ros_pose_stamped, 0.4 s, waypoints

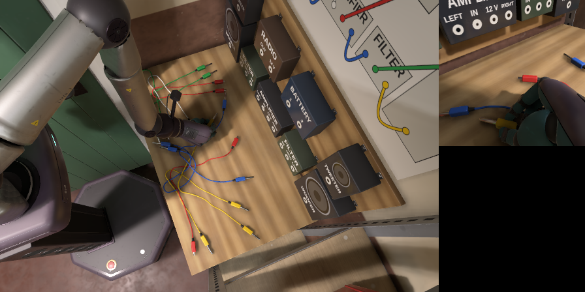R 543 100 14, 53 37 -76, 58 -81 0, 2, tips 16 34 125, 16 58 126, 7 44 74, -10 40 66, -21 40 60. Base. Camera 404 -233 892, 15 27 -95, 92 -38 4
pose: {position: {x: 0.5432, y: 0.0996, z: 0.0141}, orientation: {x: -0.895, y: -0.286, z: -0.327, w: 0.104}}
gripper: {position: 0.0018}
thumb: {thumb_x: 0.0165, thumb_y: 0.0341, thumb_z: 0.1253}
index: {index_x: 0.0160, index_y: 0.0584, index_z: 0.1265}
middle: {middle_x: 0.0066, middle_y: 0.0435, middle_z: 0.0739}
ring: {ring_x: -0.0100, ring_y: 0.0400, ring_z: 0.0658}
little: {little_x: -0.0213, little_y: 0.0395, little_z: 0.0596}
base: {forward: 0.0000, left: 0.0000, turn_left: 0.000}

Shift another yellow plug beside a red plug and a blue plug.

pose: {position: {x: 0.5426, y: 0.1001, z: 0.0127}, orientation: {x: -0.895, y: -0.286, z: -0.326, w: 0.104}}
gripper: {position: 0.0001}
thumb: {thumb_x: 0.0176, thumb_y: 0.0573, thumb_z: 0.1160}
index: {index_x: 0.0200, index_y: 0.0356, index_z: 0.1170}
middle: {middle_x: 0.0066, middle_y: 0.0436, middle_z: 0.0693}
ring: {ring_x: -0.0100, ring_y: 0.0405, ring_z: 0.0611}
little: {little_x: -0.0203, little_y: 0.0396, little_z: 0.0562}
base: {forward: 0.0000, left: 0.0002, turn_left: 0.000}
